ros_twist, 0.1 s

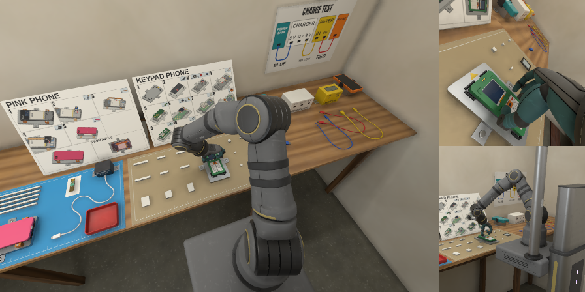R 447 6 34, 1 0 -100, 2 -100 0, 19, tips 13 17 91, 14 61 91, 6 37 62. Base. Camera 11 134 692, 59 -21 -78, -33 -94 0

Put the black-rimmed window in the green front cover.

twist: {linear: {x: -0.006, y: -0.063, z: 0.019}, angular: {x: 0.01, y: -0.10, z: 0.00}}
gripper: {position: 0.026}
thumb: {thumb_x: -0.005, thumb_y: -0.034, thumb_z: -0.001}
index: {index_x: -0.004, index_y: 0.034, index_z: 0.000}
middle: {middle_x: 0.000, middle_y: 0.000, middle_z: 0.000}
cmd_vel: {linear: {x: 0.000, y: 0.000}, angular: {z: 0.00}}
